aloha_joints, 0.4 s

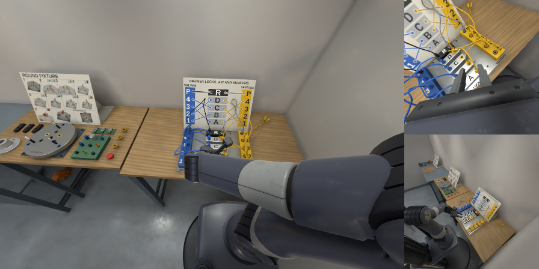R joints -56 0 128 -52 63 119, 312 95 170, 60 -38 -71, -54 -84 0, 30. Torso joints 502. Base. Camera 16 159 662, 63 4 -78, 6 -100 0
[-0.982, 0.005, 2.241, -0.915, 1.102, 2.077, 0.27, 0.502, 0.000, 0.000, 0.000]

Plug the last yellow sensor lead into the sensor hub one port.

[-0.864, -0.182, 2.189, -0.807, 1.093, 1.701, 0.27, 0.502, 0.000, 0.000, 0.000]
